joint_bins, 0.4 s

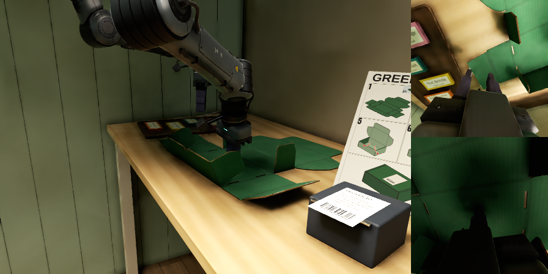R joints 15 4 -38 60 -29 -55 58, 435 -16 17, 12 18 -98, 10 -98 -17, 0. L joints 14 0 15 74 -62 -93 16, 463 258 121, -7 -4 -100, -52 -85 6, 36. Torso joints 631. Base. Camera 11 -723 322, 41 87 -28, 90 -43 0

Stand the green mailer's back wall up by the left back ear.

128 128 128 128 128 128 128 0 148 127 112 100 118 129 101 255 128 128 128 128
